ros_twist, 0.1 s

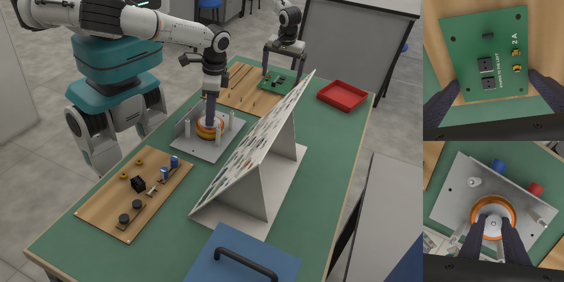R 421 50 60, 0 0 -100, -60 80 0, 29. L 387 503 18, -5 16 -99, -96 -27 0, 128. Base. Camera 973 -582 686, -49 58 -65, 73 68 5

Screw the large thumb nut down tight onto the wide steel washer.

right_twist: {linear: {x: 0.000, y: 0.000, z: 0.000}, angular: {x: 0.00, y: 0.00, z: -0.03}}
right_gripper: {position: 0.040}
left_twist: {linear: {x: 0.000, y: 0.000, z: 0.000}, angular: {x: 0.00, y: 0.00, z: 0.00}}
left_gripper: {position: 0.088}
cmd_vel: {linear: {x: 0.000, y: 0.000}, angular: {z: 0.00}}
